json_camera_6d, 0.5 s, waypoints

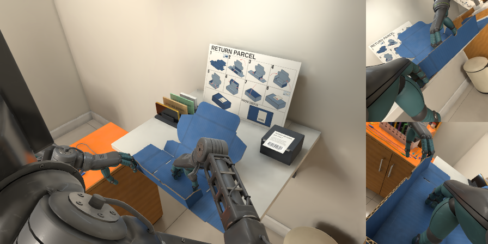R 9 207 893, 7 80 59, -72 -37 59, 73, tips 17 2 125, 22 90 126, 4 89 125, -12 91 122. L -216 196 954, 41 64 64, -82 57 -4, 67, tips 15 -6 125, 21 -88 125, 4 -88 125, -12 -89 122. Base. Camera 1525, -8 -81 -58
{"right": {"position": [0.009, 0.207, 0.893], "rotation": [-0.692, 0.466, -0.551, -0.718, -0.369, 0.590], "gripper": 0.073, "thumb": [0.017, 0.002, 0.125], "index": [0.022, 0.090, 0.126], "middle": [0.004, 0.089, 0.125], "ring": [-0.012, 0.091, 0.122]}, "left": {"position": [-0.216, 0.196, 0.954], "rotation": [0.390, 0.512, -0.766, -0.822, 0.568, -0.039], "gripper": 0.067, "thumb": [0.015, -0.006, 0.125], "index": [0.021, -0.088, 0.125], "middle": [0.004, -0.088, 0.125], "ring": [-0.012, -0.089, 0.122]}, "base": [0.000, 0.000, 0.000]}

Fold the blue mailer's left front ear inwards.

{"right": {"position": [0.013, 0.225, 0.902], "rotation": [-0.696, 0.464, -0.548, -0.713, -0.361, 0.601], "gripper": 0.059, "thumb": [0.015, 0.012, 0.125], "index": [0.021, 0.086, 0.126], "middle": [0.004, 0.088, 0.125], "ring": [-0.012, 0.091, 0.122]}, "left": {"position": [-0.167, 0.171, 0.948], "rotation": [0.691, 0.376, -0.618, -0.651, 0.695, -0.304], "gripper": 0.054, "thumb": [0.015, -0.014, 0.124], "index": [0.021, -0.080, 0.125], "middle": [0.004, -0.080, 0.125], "ring": [-0.012, -0.080, 0.122]}, "base": [0.000, 0.000, 0.000]}
